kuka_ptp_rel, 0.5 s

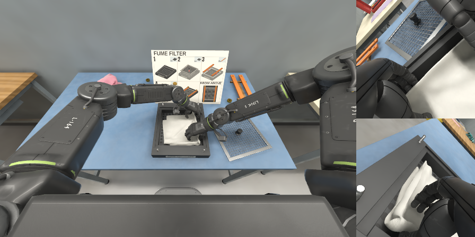R joints 105 32 -147 114 -42 7 116, 387 -81 28, 0 0 -100, 0 100 0, 39, tips 13 14 104, 17 65 105, 3 65 105, -11 66 102, -23 67 92. L joints 79 10 -108 68 116 -38 -47, 520 -78 28, 0 0 -100, -1 100 0, 38, tips 13 -14 104, 18 -65 105, 4 -63 104, -10 -68 102, -23 -67 92. Torso joints 771. Base. Head 0 55. Camera 126 4 580, 57 0 -82, 0 -100 0

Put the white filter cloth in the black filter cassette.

R: PTP_REL {A1 11.81, A2 1.84, A3 -0.78, A4 6.03, A5 3.30, A6 4.64, A7 2.77}
R: GRIP(40.1)
R: SET_thumb({thumb_x -0.1, thumb_y 2.7, thumb_z -0.1})
L: PTP_REL {A1 8.42, A2 6.58, A3 0.05, A4 12.30, A5 -2.22, A6 -0.72, A7 10.25}
L: GRIP(44.2)
L: SET_middle({middle_x 0.0, middle_y 5.3, middle_z 0.6})
L: SET_ring({ring_x 0.1, ring_y 3.5, ring_z 0.0})
SET_base({forward 0.0, left -0.3, turn_left -0.12})
